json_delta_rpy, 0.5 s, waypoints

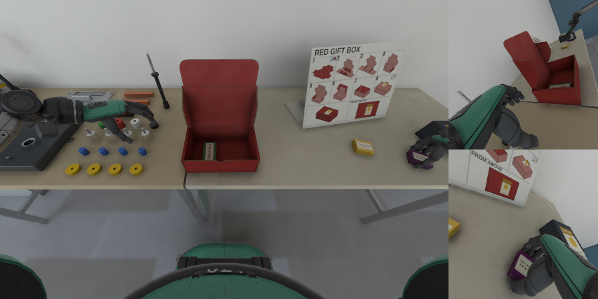R 453 -715 814, 1 1 -100, 88 -47 0, 58, tips 15 8 124, 21 80 125, 4 82 125, -13 78 122, -27 76 109. L 476 267 934, 12 -35 -93, -62 70 -34, 80, tips 15 1 125, 21 -94 125, 4 -94 125, -12 -94 122, -28 -96 107. Base. Head 0 45. Camera 139 1 1275, 60 0 -80, 0 -100 0

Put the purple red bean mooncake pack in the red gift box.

{"right": {"position": {"x": -1.2, "y": 0.3, "z": -2.7}, "rotation": {"roll": 0.2, "pitch": 0.5, "yaw": 0.0}, "grip": 0.56, "thumb": {"thumb_x": 0.2, "thumb_y": 2.3, "thumb_z": 0.0}, "index": {"index_x": 0.0, "index_y": -0.9, "index_z": 0.0}, "middle": {"middle_x": 0.0, "middle_y": -3.0, "middle_z": 0.0}, "ring": {"ring_x": 0.3, "ring_y": 1.4, "ring_z": 0.0}, "little": {"little_x": -0.2, "little_y": -0.3, "little_z": 0.0}}, "left": {"position": {"x": 0.2, "y": -0.3, "z": 0.0}, "thumb": {"thumb_x": 0.1, "thumb_y": -0.1, "thumb_z": 0.0}, "index": {"index_x": 0.0, "index_y": -0.2, "index_z": 0.0}, "middle": {"middle_x": 0.0, "middle_y": 0.6, "middle_z": -0.2}, "ring": {"ring_x": 0.0, "ring_y": -0.2, "ring_z": 0.0}, "little": {"little_x": -0.2, "little_y": 0.6, "little_z": -0.1}}, "base": {"forward": 0.0, "left": 0.1, "turn_left": 0.0}}
